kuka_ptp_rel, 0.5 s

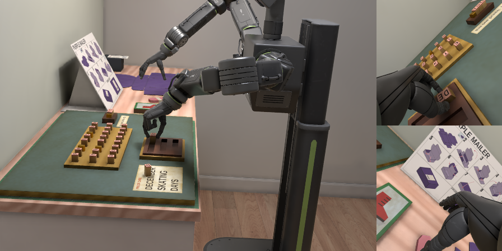R joints -15 133 -7 121 78 -22 59, 475 -352 918, 0 0 -100, 100 0 0, 81, tips 13 -10 103, 18 89 104, 3 90 105, -11 90 102, -24 88 86. L joints 111 66 -124 138 45 -66 84, 435 217 854, 1 1 -100, -100 0 -1, 10, tips 12 -24 104, 13 -55 105, 6 -38 52, -9 -36 47, -18 -35 43. Torso joints 616. Base. Camera 359 1654 1343, -2 -95 -30, -100 0 6

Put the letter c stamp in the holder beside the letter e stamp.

R: PTP_REL {A1 -0.07, A2 0.01, A3 0.04, A4 -0.05, A5 0.04, A6 0.01, A7 -0.03}
L: PTP_REL {A1 4.36, A2 -0.85, A3 3.94, A4 -5.31, A5 10.91, A6 0.33, A7 -7.56}
L: GRIP(14.4)
L: SET_thumb({thumb_x -0.1, thumb_y 3.0, thumb_z 0.0})
L: SET_index({index_x 0.0, index_y -1.5, index_z 0.0})
L: SET_middle({middle_x 0.0, middle_y 1.1, middle_z 8.3})
L: SET_ring({ring_x 0.4, ring_y 1.1, ring_z 6.5})
L: SET_little({little_x 0.6, little_y 2.6, little_z 4.5})
